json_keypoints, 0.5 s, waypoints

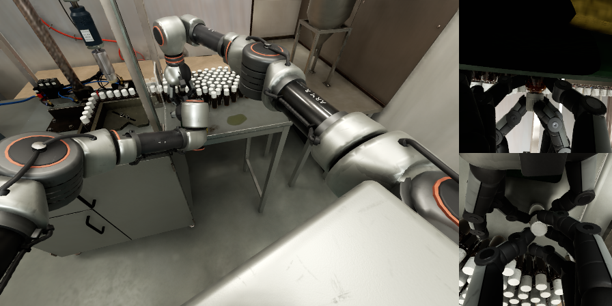R 754 -203 942, 0 0 -100, 7 100 0, 9, tips 0 -9 143, 23 11 146, 0 18 146, -23 -4 141. L 741 -198 907, 84 -10 -53, 10 99 -2, 21, tips 0 21 144, 23 -78 145, 0 -18 145, -23 -78 145. Camera 117 -39 1368, 56 -33 -76, -50 -86 0
{"right": {"points": [753.6, -202.9, 1061.8, 752.6, -217.3, 941.8, 754.8, -188.0, 941.8], "thumb": [0.0, -8.8, 143.3], "index": [23.0, 11.2, 145.7], "middle": [0.0, 18.3, 145.8], "ring": [-23.0, -4.0, 141.4]}, "left": {"points": [639.6, -185.9, 971.0, 742.8, -177.6, 907.0, 738.6, -218.1, 907.9], "thumb": [0.0, 20.7, 144.2], "index": [23.0, -78.0, 145.1], "middle": [0.0, -17.8, 144.7], "ring": [-23.0, -78.2, 144.9]}}

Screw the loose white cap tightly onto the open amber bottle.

{"right": {"points": [751.9, -205.7, 1065.8, 752.5, -222.4, 945.8, 751.4, -188.2, 945.9], "thumb": [0.0, -11.7, 142.9], "index": [23.0, 13.8, 145.3], "middle": [0.0, 21.0, 145.2], "ring": [-23.0, -1.3, 141.4]}, "left": {"points": [639.1, -186.4, 970.9, 741.5, -184.4, 907.0, 739.0, -210.5, 907.6], "thumb": [0.0, 3.0, 137.3], "index": [23.0, -77.6, 145.2], "middle": [0.0, 6.0, 135.1], "ring": [-23.0, -78.3, 144.9]}}
